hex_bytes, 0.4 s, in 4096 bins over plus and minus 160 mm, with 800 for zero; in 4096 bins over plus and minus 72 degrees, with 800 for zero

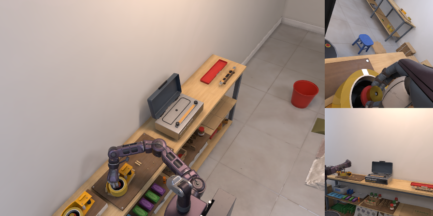R -318 1526 866, 0 100 1, -8 1 -100, 24, tips 13 17 104, 20 53 106, 5 55 106, -9 34 56, -18 33 50. Base. Camera 2390, -2 72 70, 100 3 0

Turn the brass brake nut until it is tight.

7FE7FF7FC7FC8038ABED58018697EA7F67EC7F77F67BD7EA8018017D58108007D4800800800
